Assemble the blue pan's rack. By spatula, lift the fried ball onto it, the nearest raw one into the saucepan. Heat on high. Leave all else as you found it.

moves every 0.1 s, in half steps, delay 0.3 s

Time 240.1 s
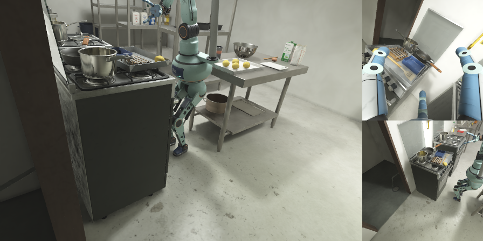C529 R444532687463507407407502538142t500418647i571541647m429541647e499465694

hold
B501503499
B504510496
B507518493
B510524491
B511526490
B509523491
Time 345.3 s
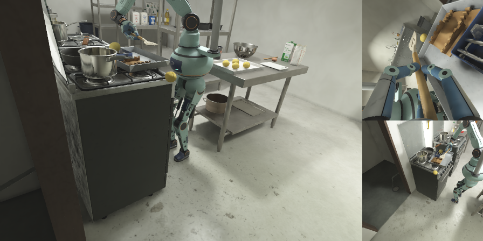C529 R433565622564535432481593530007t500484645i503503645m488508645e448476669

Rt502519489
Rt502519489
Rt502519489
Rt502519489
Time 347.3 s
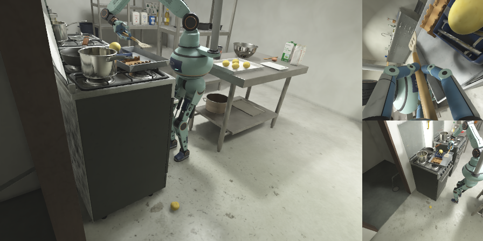C529 R415572645570543444471590533007t500484645i503503645m488507645e436490678

R475538524506500506500t502520489
R487532513505500504500t502520489
R496524505t502520489
R498516501t502520489
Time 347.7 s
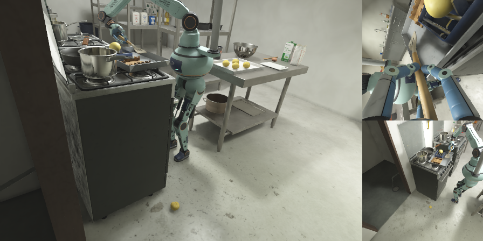C529 R407581654569549446467587537007t500484645i503503645m488507645e432498681

Rt502520489
R500502500t502520489
Rt502520489
Rt502520489
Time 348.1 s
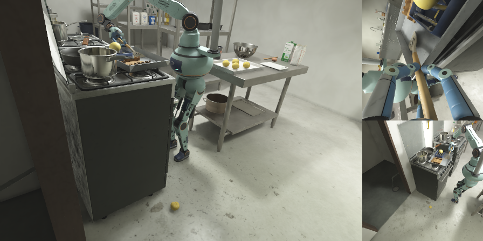C529 R405586655568551447466586539007t500484645i503503645m488507645e431500681

Rt501519489i487493491m525480477
Rt501509495i494496496m513489491
Rt500499500i500500501m500500501
Rt500498500i502501500m498501500
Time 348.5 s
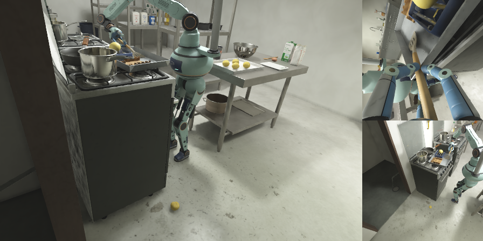C529 R405586655568551447466586539007t500484645i503503645m488507645e431500681

Rt500496500i503502500m497502500
Rt500488500i517510500m490505499
Rt500485501i521512501m485508500
Rt500492501m489505500
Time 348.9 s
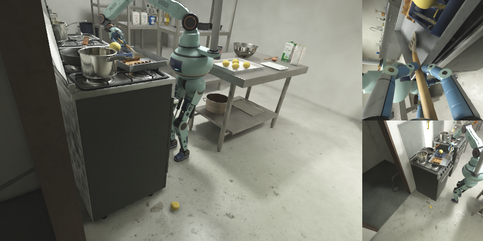C529 R405586655568551447466586539011t500482646i505504646m486509646e431500681

Ri509505501m495502501
hold
Rm501500500
Ri501500500m501500500
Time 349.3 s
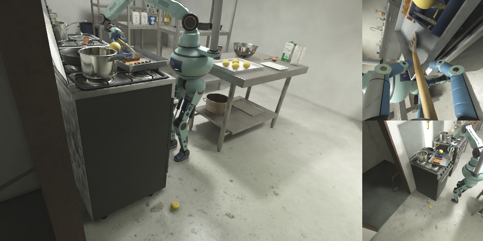C529 R405586655568551447466586539044t500469646i524515646m473515646e431500681

hold
hold
R500490500
R500478500
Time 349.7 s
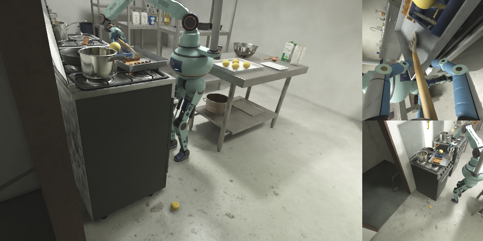C529 R405586655568551447466586539045t500470647i526515647m473515646e431500681

R502460496
R506446491t500494500i505503500m495503500
R521438477t500482500i516509500m485509500
R536434460t500479500i519511500m481511500
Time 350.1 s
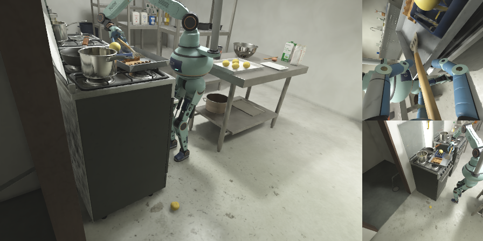C529 R406582655568551447466586539045t500470647i526515647m474515647e432497681

R548436442
R556442432500500500500
R561452426501502504500
R565464421501502509500i501500500
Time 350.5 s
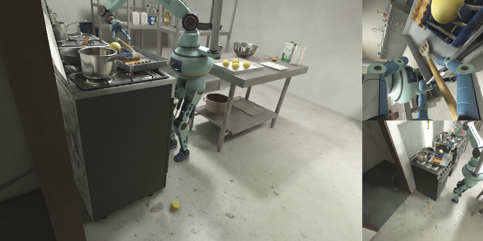C529 R411569648568551447465585539080t500451647i542524647m459524647e440484677

R569478416504504514500
R568490414505506518500
R570494413504506521500
R571496415504506521500
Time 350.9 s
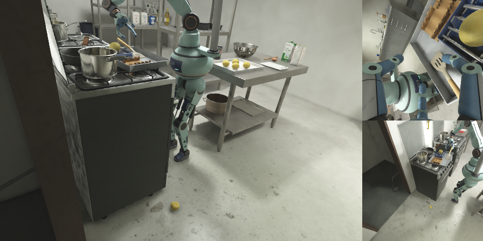C529 R424560631565555447462583540090t500447647i546526647m454527647e454470669

R571496415506508520500
R571496412506508520500
R570496413503506519500
R570496413503506519500
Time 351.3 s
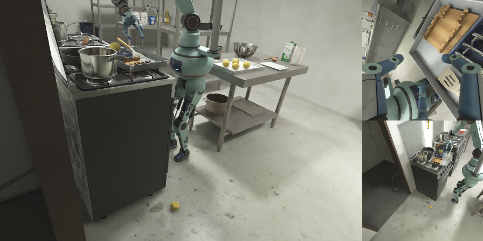C529 R439559613553566447452575545090t500447647i546526647m454527647e471459662

R569496416504506521500
R569496416504506521500
R571496412504508521500
R573496411504508521500
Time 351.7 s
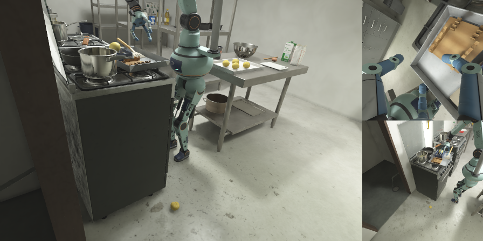C529 R454559594540576448443565551090t500447647i546526647m454527647e486453659

R571496412503506519500
R571498412503506519500
R571498412504506521500
R573498411504506521500
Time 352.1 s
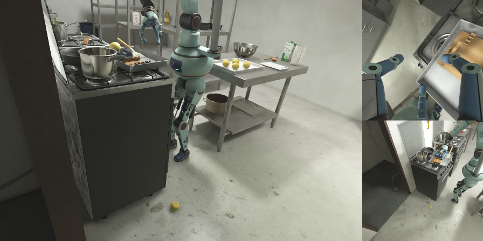C529 R469559575525583450436553556090t500447647i546526647m454527647e496450657

R571498412503506519500
R569498416502506518500
R553496436502504513500
R535498458500502507500
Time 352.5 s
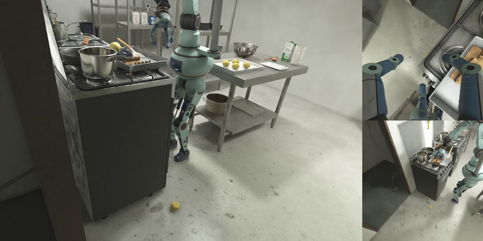C529 R483559556510588453432540561090t500447647i546526647m454527647e501452650

R517500479498502504500
hold
R500500500500500500500
hold
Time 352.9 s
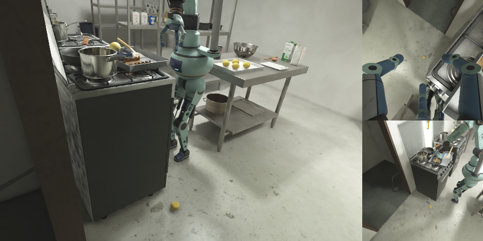C529 R493559544500589455430533564090t500447647i546526647m454527647e504454643

hold
hold
hold
hold
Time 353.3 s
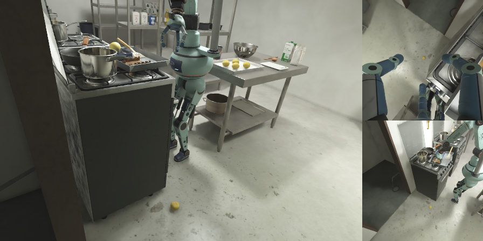C529 R493559544500589455430532564090t500447647i546526647m454527647e504454643

B500502500
B500505500
R502500499 B500509500
B501512500
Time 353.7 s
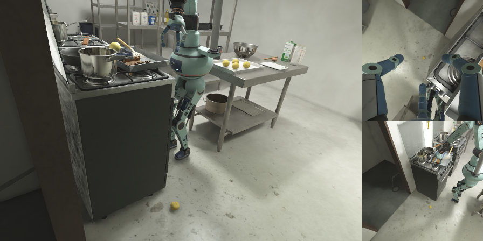C529 R493559544500589454430533564090t500447647i546526647m454527647e504454643

B501514500
B501516500
B501518500
B501521500
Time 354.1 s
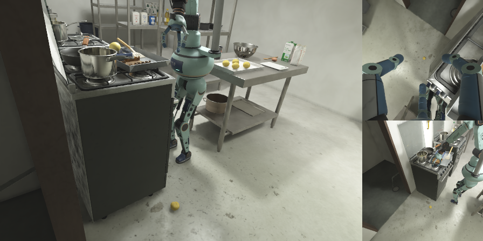C529 R496558541500589454430533564090t500447647i546526647m454527647e507454639

B502524501
B502526501
B502528500
B501531500
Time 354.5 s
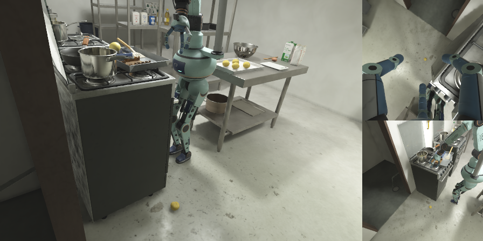C529 R500558534500589454430533564090t500447647i546526647m454527647e512454632

B502533500
B502534500
B502535500
B502536501
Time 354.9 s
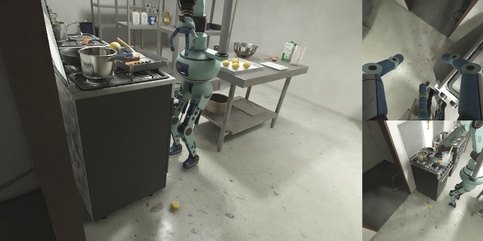C529 R507558523500589454430533564090t500447647i546526647m454527647e519454621

B502537501
B502538500
B502539500
B503540500
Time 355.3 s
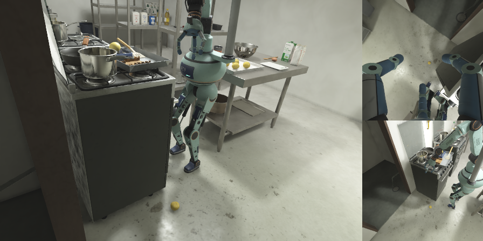C529 R516558510500589454430533563090t500447647i546526647m454527647e528454608

B503539501
B502541501
B502540500
B502539500
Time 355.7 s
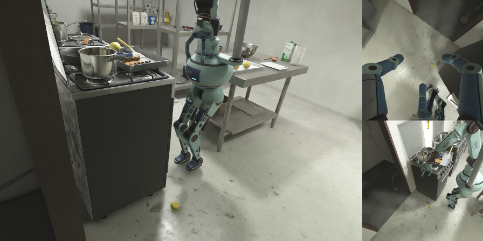C529 R526558496500589454430532563090t500447647i546526647m454527647e538454594

B502539500
B502538500
B503538500
B503536501
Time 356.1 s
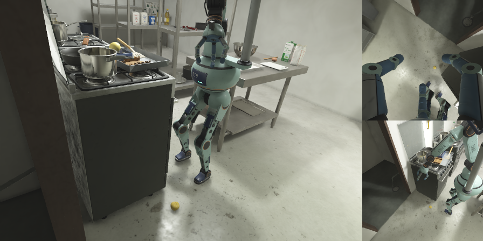C529 R536559482500589455430532563090t500447647i546526647m454527647e547454579

B502535501
B502534500
B502533500
B502530500
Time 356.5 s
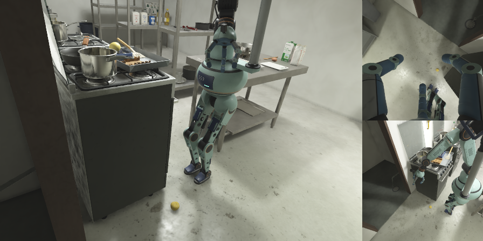C529 R545559468500589455430532563090t500447647i546526647m454527647e556454566

B501528500
B501526500
B501524501
B502522501
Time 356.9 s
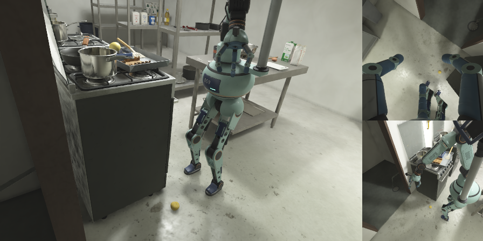C529 R553559457500589455430532563090t500447647i546526647m454527647e564454555

B501519500
B501516500
B501514500
B501512500
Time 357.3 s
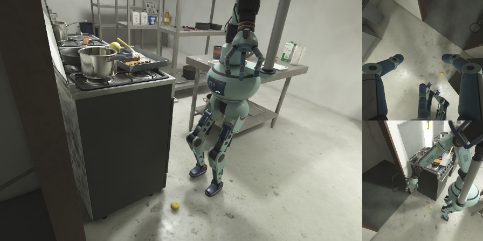C529 R559559448500589455430532563090t500447647i546526647m454527647e569454547

B500509500
B500506500
hold
hold
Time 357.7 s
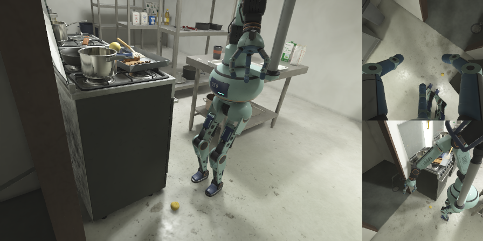C529 R562559444500589455430532563090t500447647i546526647m454527647e572454543

hold
R500504500
R503512501e500510500
R503520501e499522503
